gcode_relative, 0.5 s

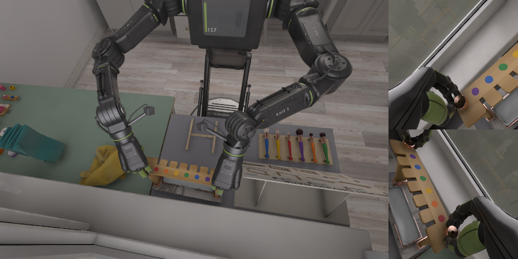R 633 -190 211, 0 0 -100, 82 57 0, 18, tips 15 28 125, 23 60 124, 6 63 125, -10 43 56, -22 42 51. L 644 66 211, 1 0 -100, -98 18 -1, 0, tips 6 -42 120, 24 -58 125, 5 -52 122, -10 -43 56, -22 -41 51. Base. Camera 819 71 871, -46 -17 -87, -20 98 -8

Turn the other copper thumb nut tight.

T1 G91 G1 X0.0 Y-0.1 Z0.0 A0.0 B0.0 C0.0 S2.9
T1 M100 (thumb) -1.9 -19.0 9.0
T1 M100 (index) 0.9 7.2 1.9
T1 M100 (middle) 0.6 8.4 3.7
T2 G91 G1 X1.1 Y1.4 Z0.3 A-0.3 B-0.2 C0.0 S0.0
T2 M100 (thumb) -0.3 1.6 2.9
T2 M100 (index) 0.1 0.2 1.4
T2 M100 (middle) 0.2 1.3 0.9
T2 M100 (ring) 0.3 0.7 1.7
